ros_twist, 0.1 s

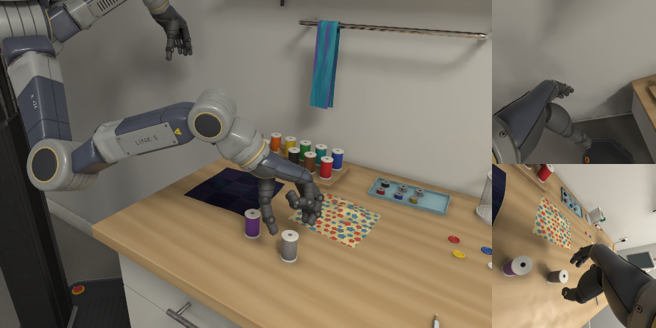R 568 -512 979, 12 -31 -94, 97 26 3, 54, tips 15 12 124, 24 81 126, 6 81 125, -10 40 66, -21 39 59. L 384 92 1171, 4 -6 -100, -46 -88 4, 96, tips 15 12 123, 21 -106 124, 4 -106 125, -13 -107 122, -28 -104 102. Camera 401 -1060 1364, 14 89 -43, 99 -15 0

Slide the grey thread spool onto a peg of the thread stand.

right_twist: {linear: {x: 0.000, y: 0.000, z: -0.056}, angular: {x: 0.00, y: 0.00, z: 0.00}}
right_gripper: {position: 0.045}
right_thumb: {thumb_x: 0.000, thumb_y: 0.015, thumb_z: 0.000}
right_index: {index_x: 0.000, index_y: -0.015, index_z: 0.000}
right_middle: {middle_x: 0.000, middle_y: -0.020, middle_z: 0.000}
right_ring: {ring_x: 0.000, ring_y: 0.000, ring_z: 0.000}
right_little: {little_x: 0.000, little_y: 0.000, little_z: 0.000}
left_twist: {linear: {x: 0.000, y: 0.000, z: 0.000}, angular: {x: 0.00, y: 0.00, z: 0.00}}
left_gripper: {position: 0.096}
left_thumb: {thumb_x: 0.000, thumb_y: 0.000, thumb_z: 0.000}
left_index: {index_x: 0.000, index_y: 0.000, index_z: 0.000}
left_middle: {middle_x: 0.000, middle_y: 0.000, middle_z: 0.000}
left_ring: {ring_x: 0.000, ring_y: 0.000, ring_z: 0.000}
left_little: {little_x: 0.000, little_y: 0.000, little_z: 0.000}
